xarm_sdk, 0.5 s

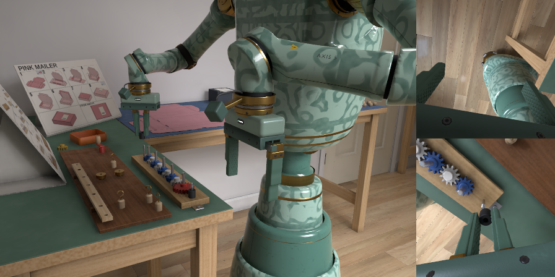R 343 -313 96, 0 1 -100, 81 -58 -1, 17. L 344 286 154, 0 0 -100, 0 -100 0, 110. Base. Camera 694 790 403, -45 -85 -28, -88 47 1
right.set_servo_cartesian([342.5, -312.7, 95.8, -179.7, -0.1, 54.2])
right.set_gripper_position(130)
left.set_servo_cartesian([343.9, 286.4, 154.0, 179.7, -0.2, 0.0])
left.set_gripper_position(850)
base.move(0.0, 0.0, 0.0)

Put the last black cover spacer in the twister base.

right.set_servo_cartesian([339.3, -309.7, 79.9, -180.1, 0.0, 55.6])
right.set_gripper_position(0)
left.set_servo_cartesian([344.0, 286.2, 153.9, 179.7, -0.2, 0.0])
